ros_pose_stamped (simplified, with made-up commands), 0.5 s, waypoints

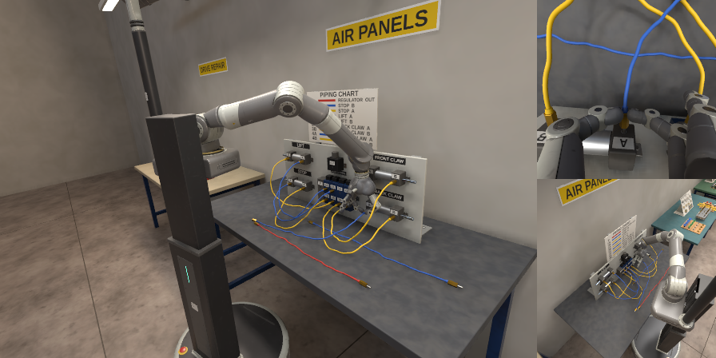R 456 -522 110, 10 -2 -100, 19 98 0, 5, tips 0 -17 159, 30 101 174, 0 11 161, -30 100 174. Base. Camera -700 -995 701, 71 63 -31, 64 -77 -10
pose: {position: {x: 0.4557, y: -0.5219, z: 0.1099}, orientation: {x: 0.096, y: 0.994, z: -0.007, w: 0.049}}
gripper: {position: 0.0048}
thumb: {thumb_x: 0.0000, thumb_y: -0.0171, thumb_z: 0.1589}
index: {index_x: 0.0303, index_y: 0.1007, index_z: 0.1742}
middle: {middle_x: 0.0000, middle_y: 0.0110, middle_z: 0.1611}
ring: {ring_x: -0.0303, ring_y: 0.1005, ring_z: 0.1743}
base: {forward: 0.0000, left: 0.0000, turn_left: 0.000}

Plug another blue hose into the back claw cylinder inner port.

pose: {position: {x: 0.4663, y: -0.5226, z: 0.1142}, orientation: {x: 0.095, y: 0.994, z: -0.008, w: 0.051}}
gripper: {position: 0.0000}
thumb: {thumb_x: 0.0000, thumb_y: 0.0013, thumb_z: 0.1465}
index: {index_x: 0.0303, index_y: 0.1004, index_z: 0.1744}
middle: {middle_x: 0.0000, middle_y: -0.0171, middle_z: 0.1398}
ring: {ring_x: -0.0303, ring_y: 0.1002, ring_z: 0.1745}
